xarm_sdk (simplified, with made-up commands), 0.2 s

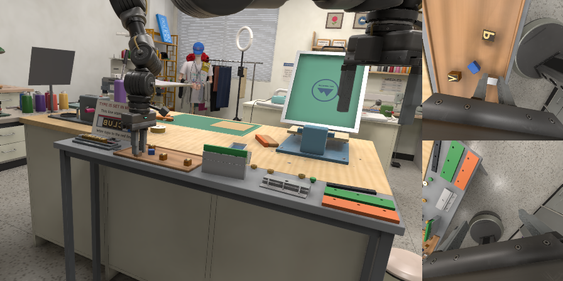R 586 -240 247, 0 0 -100, 0 -100 0, 110. L 291 324 27, 0 0 -100, -78 -63 0, 22. Base. Camera 152 -589 295, 38 89 -24, 93 -37 8
right.set_servo_cartesian([585.5, -240.3, 247.3, 180.0, 0.0, 0.0])
right.set_gripper_position(850)
left.set_servo_cartesian([291.1, 323.9, 26.6, -180.0, -0.1, -51.0])
left.set_gripper_position(169)
base.move(0.0, 0.0, 0.0)

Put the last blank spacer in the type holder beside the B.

left.set_servo_cartesian([290.8, 324.2, 27.0, -180.0, 0.0, -51.0])
left.set_gripper_position(2)
